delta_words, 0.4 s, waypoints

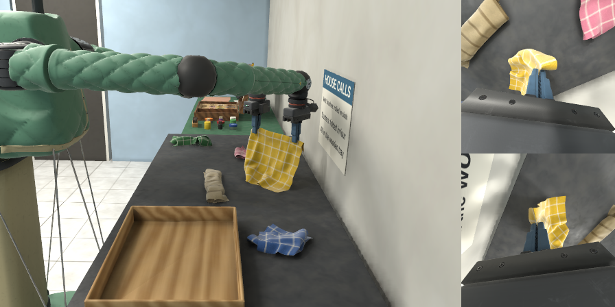R 250 394 1491, 1 100 0, -70 1 -71, 2. L 110 396 1628, 0 100 1, 71 0 71, 3. Base. Camera 1431, 1 29 96, 100 -2 0

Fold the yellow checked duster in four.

R up 30 near 30 cw 11 tipleft 1 close 2 L right 30 up 30 near 10 cw 11 tipright 1 open 3 B500500500
